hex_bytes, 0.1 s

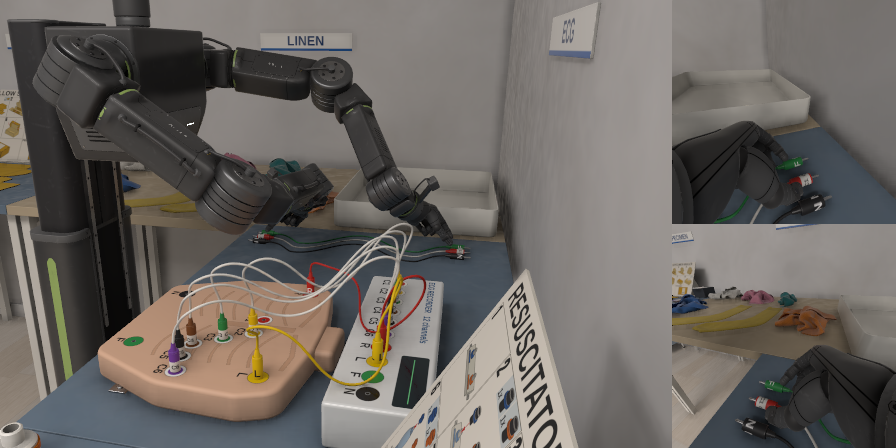R -146 393 1235, -64 76 15, 23 0 97, 18, tips 12 18 104, 13 61 105, 6 37 62, -8 34 55, -18 32 50. L 248 393 1148, 64 75 -14, -21 0 -98, 19, tips 13 -18 104, 13 -61 105, 5 -36 62, -8 -34 55, -18 -33 50. Base. Camera 431, 0 30 95, 100 0 0

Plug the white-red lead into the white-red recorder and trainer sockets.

7D6800845800800800DBD8008008008008008008008008008008008008008008007DA7F6845800800800D61800800800800800800800800800800800800800800800800800800
